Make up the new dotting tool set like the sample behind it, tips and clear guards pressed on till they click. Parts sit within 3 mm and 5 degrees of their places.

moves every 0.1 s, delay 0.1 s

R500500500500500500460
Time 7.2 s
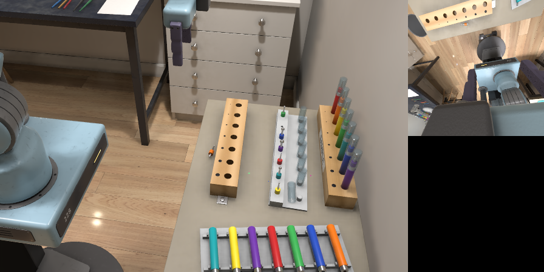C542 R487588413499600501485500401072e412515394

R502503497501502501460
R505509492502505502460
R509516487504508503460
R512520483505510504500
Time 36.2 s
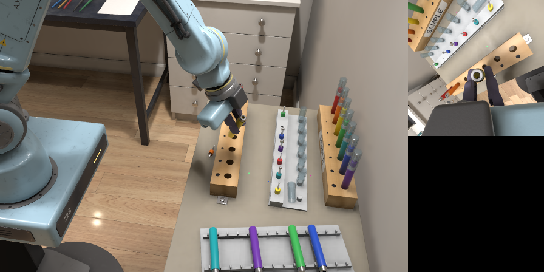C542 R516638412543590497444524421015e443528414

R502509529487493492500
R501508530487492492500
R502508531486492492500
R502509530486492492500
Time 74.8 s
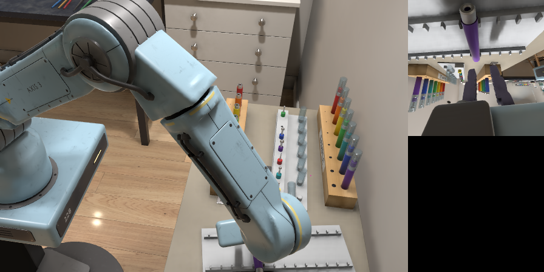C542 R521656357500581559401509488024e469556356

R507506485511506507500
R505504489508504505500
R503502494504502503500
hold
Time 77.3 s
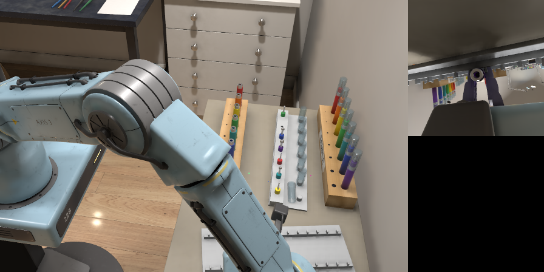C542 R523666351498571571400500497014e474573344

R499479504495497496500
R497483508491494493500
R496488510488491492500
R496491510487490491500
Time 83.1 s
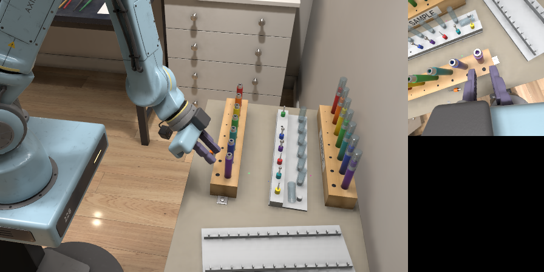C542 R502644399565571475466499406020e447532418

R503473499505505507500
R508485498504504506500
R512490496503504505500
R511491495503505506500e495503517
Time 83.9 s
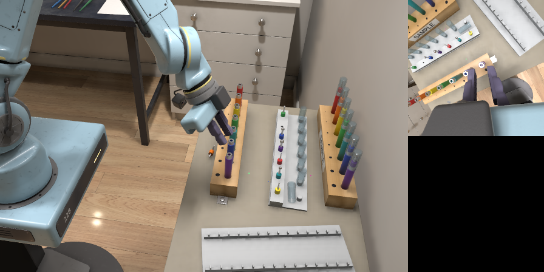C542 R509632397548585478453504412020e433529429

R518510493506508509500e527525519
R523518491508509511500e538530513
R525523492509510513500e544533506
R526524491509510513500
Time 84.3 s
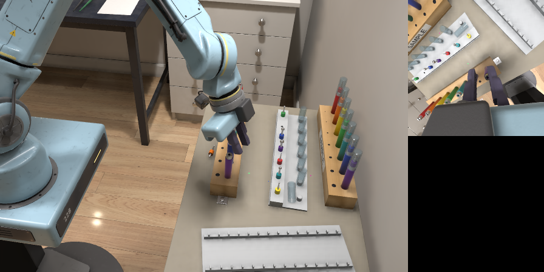C542 R519637394533593482442506419020e444540439

R525523492508510512500
R525523492509510512500
R524522492509510512500
R523521492508510511500
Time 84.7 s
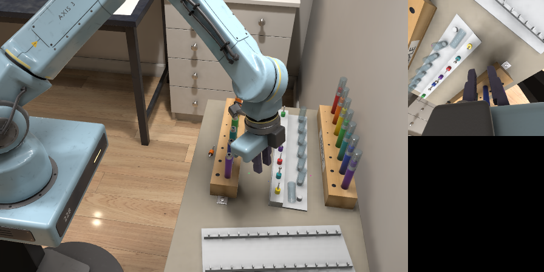C542 R530647390513599492429503429020e464555436

R519516495507508509500
R513511497505505506500
R507506498503502503500
hold
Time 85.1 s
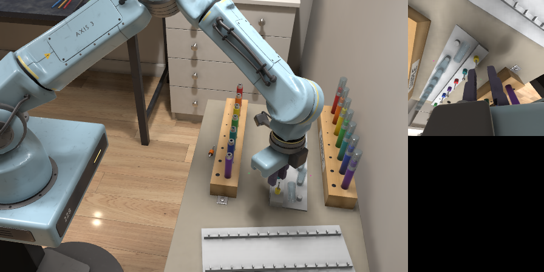C542 R538654388500600500422500437020e477567428

R500500500500500500500
hold
hold
R501506501
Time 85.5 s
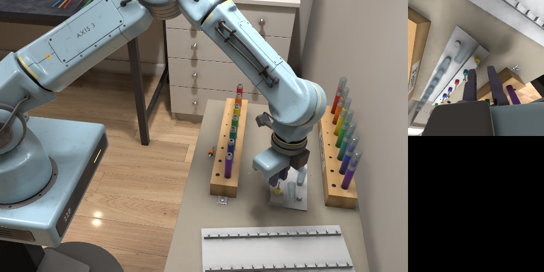C542 R538654388500600500422500437020e477567428

R502513502
R503517502
R502517502
R501515501
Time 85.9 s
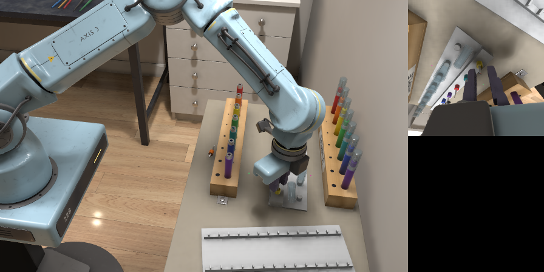C542 R539659389500600500422500437020e478570428

R500512500
R499506499e502506503
R498502499e500503503
hold
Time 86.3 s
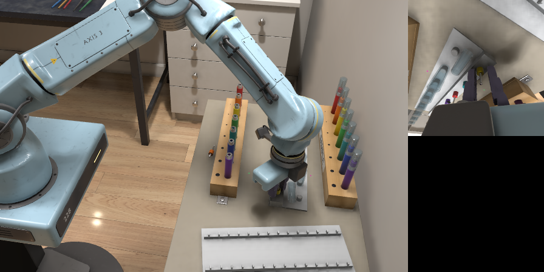C542 R538664389500600500422500437020e480574429

hold
R500500500500500500481
hold
hold
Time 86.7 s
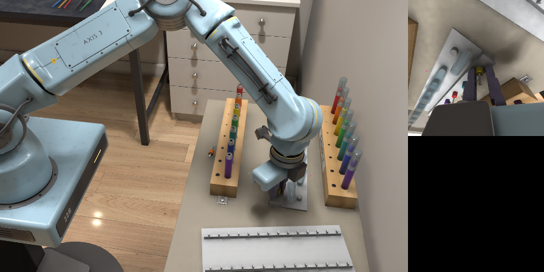C542 R538664389500600500422500437012e480573429

hold
hold
hold
R500490500
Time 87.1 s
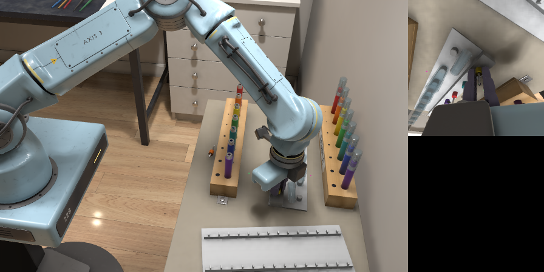C542 R538664389500600500422500437011e480573429

R500479500
R500467501
R499460503
R496457510
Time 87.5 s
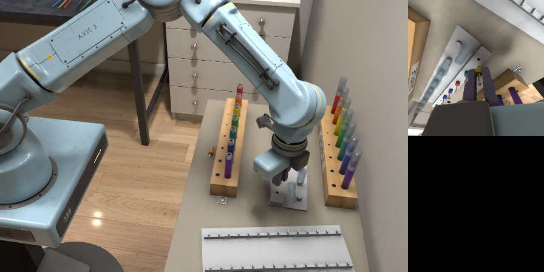C542 R538653389500600500422500437011e477568428

R491459519
R486466531e474480521
R483474540e471483526
R481482545499500500500e470485527
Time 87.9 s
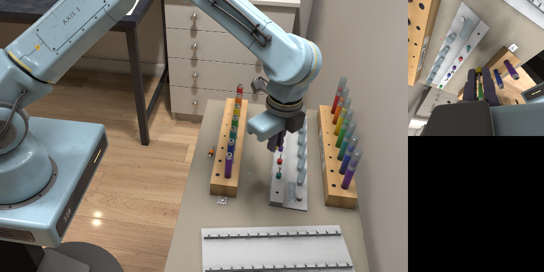C542 R532636402500600500422500437011e464556436

R480487545e470488526
R479495548e471493526
R479501549e473497526
R479506547e475500526
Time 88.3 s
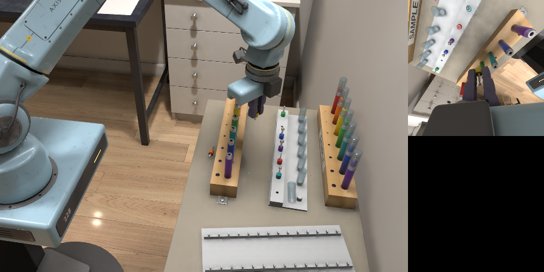C542 R525633420501600500422500438011e455553445

R480509543e478503523
R485509534e483504518
R490506523e489503512
R495503510
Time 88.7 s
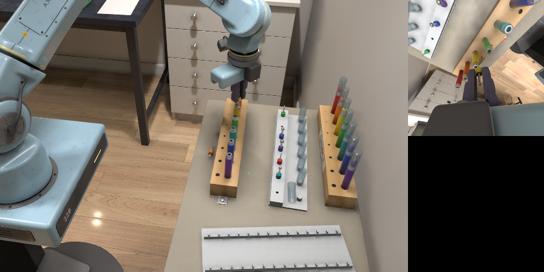C542 R517636438500600500422500438011e444554456

R499501503
hold
hold
R502502501
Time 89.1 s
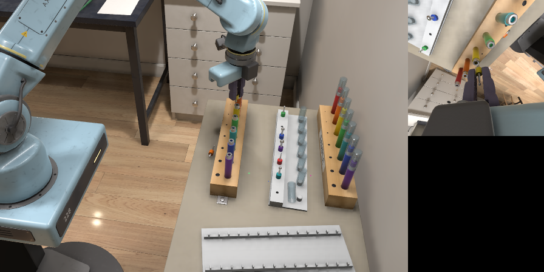C542 R517636438500600500422500438011e444554456

R503503502
R503504502
R501504501
R500505500
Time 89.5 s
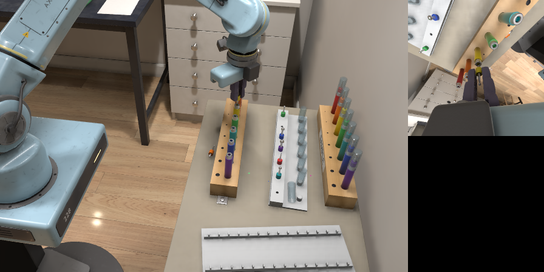C542 R518637439500600500422500438011e445555457

R500507500
R500508500
R500509500
R500509500
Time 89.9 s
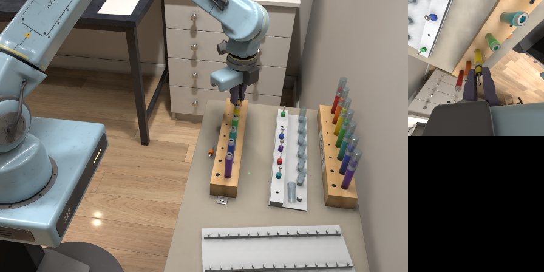C542 R518640439500600500422500438011e445556457

R500510500
R500508500
hold
R500504500
R500500500
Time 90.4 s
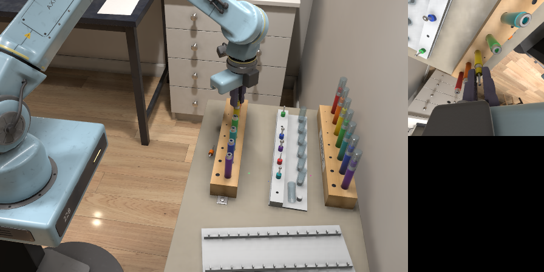C542 R518641439501600500422500438011e446557457

hold
hold
R501500501500500500510
R501500502500500500509
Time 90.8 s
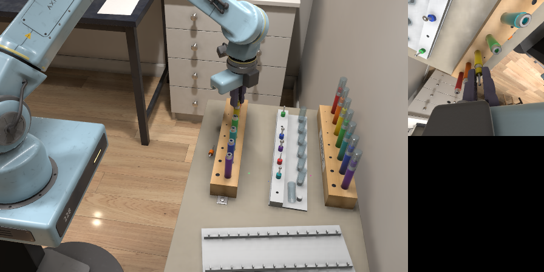C542 R518641439500600500422500438011e446557457

R501500502
hold
hold
hold
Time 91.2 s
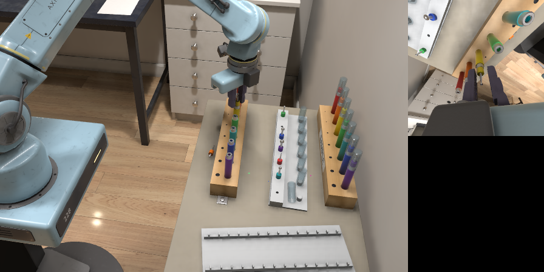C542 R518641439500600500422500438020e446557457

hold
hold
hold
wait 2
R500491500
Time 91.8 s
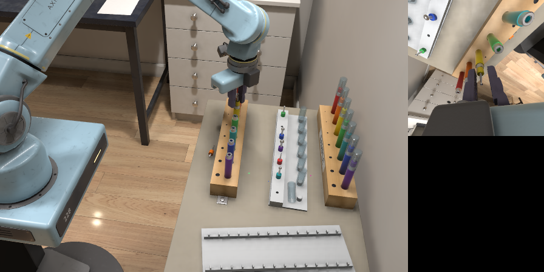C542 R518641439500600500422500438020e446557457

R500481500
R500473500
R502470499e493489494
R514474497
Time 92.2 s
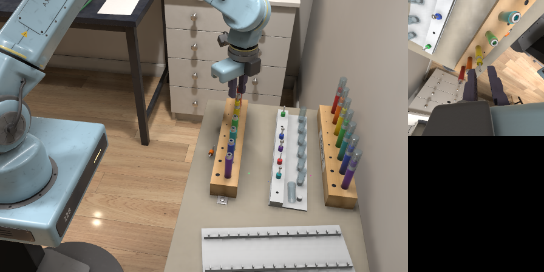C542 R518631439500600500422500438020e443552455

R526486495
R533509494
R532528495
R532539495
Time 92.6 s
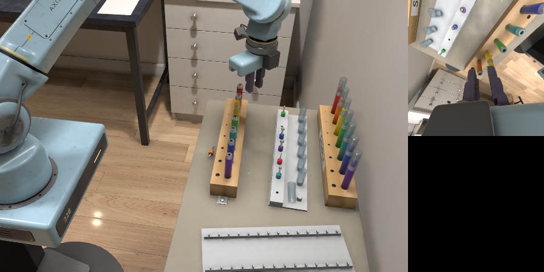C542 R529631437500600500422500438020e451556452

R531540494
R529539494e531536495
R528537495501500500500e528536494
R521528497
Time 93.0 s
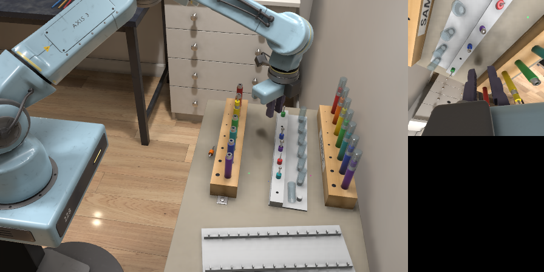C542 R543648435500600499422500437020e465570450

R513518498
R507509499
hold
R500500500
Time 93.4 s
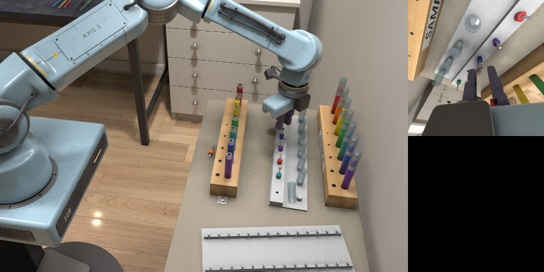C542 R548654434500600500422500437020e472579448

hold
R500501500
R500507499
R500513499
R500516500
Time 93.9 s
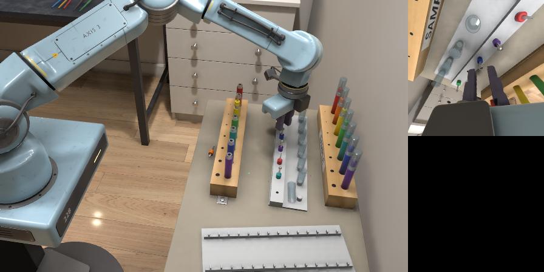C542 R548655434500600500422500437020e472580448

R500516500
R499514500
R499511499
R499505499
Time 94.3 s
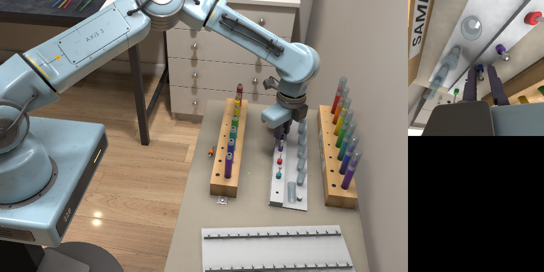C542 R548663434500600500422500437020e473584448

R499501499
R499500499
hold
hold
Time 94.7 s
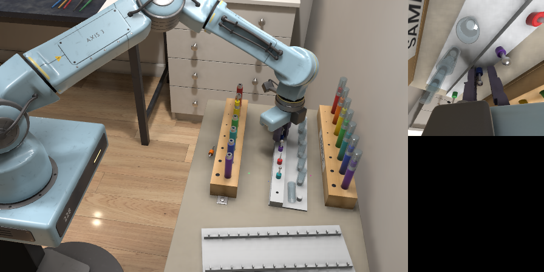C542 R547664434500600500422500437020e473584448

R500499500500500500480
hold
R500500500
hold
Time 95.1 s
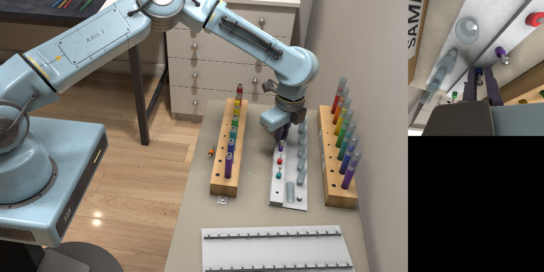C542 R547663434500600500422500437012e473583448

hold
hold
R500490500
R500478500
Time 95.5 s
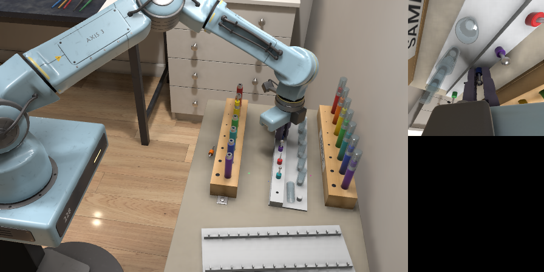C542 R547663434500600500422500437011e473583448

R499465499
R498459498e491478497
R491457493e487474498
R482459487
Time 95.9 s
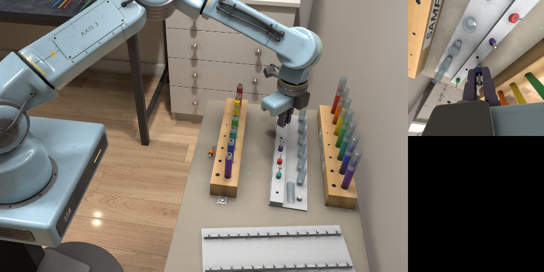C542 R547650433500600500422500437011e470575447

R473465479
R466474472
R461485469
R458493467
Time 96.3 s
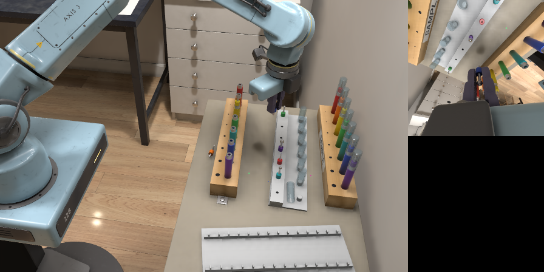C542 R536635424500600501422501438011e461560445

R459502468e480478497
R462509470
R470510476
R480506484499500500500
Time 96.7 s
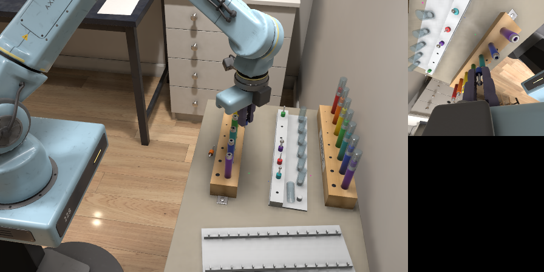C542 R518635411500600501422501438011e452549443

R490504493
hold
hold
hold
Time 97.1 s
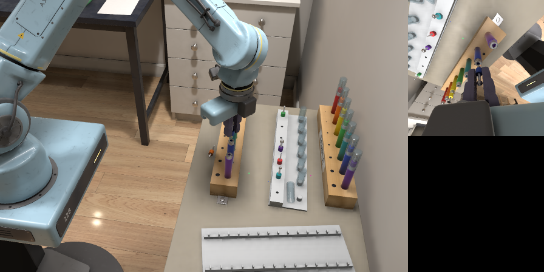C542 R512637406500600500422500438011e450547442

R500502500
R500504500
R500506501
R500507501
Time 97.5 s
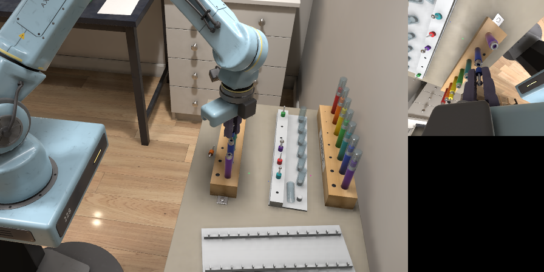C542 R512638407500600500422500438011e451547442

R500508500
R500509500
R500510500
R500510500
